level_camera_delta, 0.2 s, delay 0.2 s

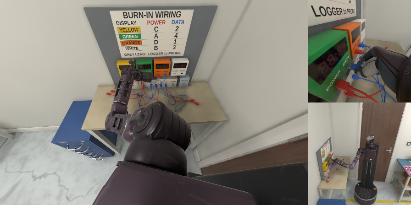R -39 467 591, 2 76 65, 100 -3 0, 3, tips 11 29 105, 13 52 106, 5 38 52, -9 36 47, -18 35 42. Base. Head -78 52. Camera 609, 0 79 61, 100 0 0

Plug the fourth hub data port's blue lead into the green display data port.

R500501497500500500497t506522491i505475489m500500500r500499500l501499501 B500500500
